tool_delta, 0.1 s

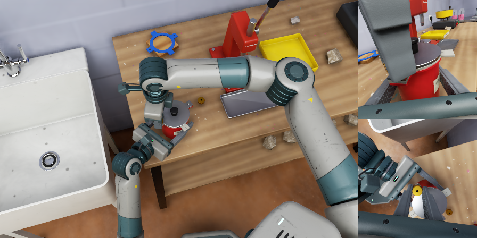R -57 929 451, 0 100 0, 14 0 99, 25. L 5 1013 504, 60 26 76, 78 0 -62, 89. Base. Camera 1055, 1 90 44, 100 -1 0

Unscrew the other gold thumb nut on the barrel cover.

R500501500500500429476 L500500500500500500490 B500500500
